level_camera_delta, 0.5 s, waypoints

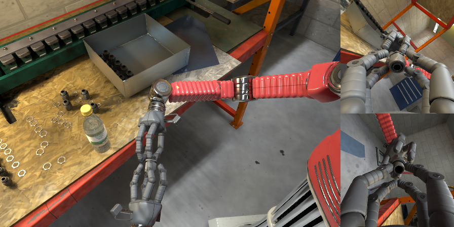R -76 652 349, -14 12 -98, -30 -95 -7, 18, tips 19 -13 145, 18 20 147, -18 5 146, -18 -5 146. L -66 650 309, 10 -17 98, 59 -78 -20, 32, tips 18 24 147, 18 -24 147, -18 -24 147, -18 24 147. Camera 816, -1 79 62, 100 1 0

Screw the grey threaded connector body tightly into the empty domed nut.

R500484497512481608485t500516492i500473489m500476486r500524486 L500500500489519392499t500500500i500501500m500500500r500501500
